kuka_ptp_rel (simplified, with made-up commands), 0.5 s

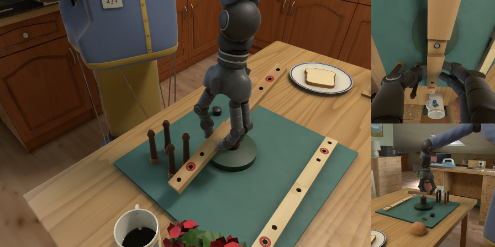R joints 121 6 -118 100 -72 20 154, 740 50 118, 10 -18 -98, 91 41 2, 26, tips 0 -23 176, 15 26 176, -15 25 178. Torso joints 512. Camera 1164 -199 577, -70 28 -65, 39 92 -2

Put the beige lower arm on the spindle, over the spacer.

PTP_REL {A1 4.03, A2 -5.46, A3 -3.95, A4 -0.03, A5 -0.50, A6 0.64, A7 1.97}
GRIP(10.7)
SET_middle({middle_x 0.0, middle_y -1.0, middle_z -0.5})
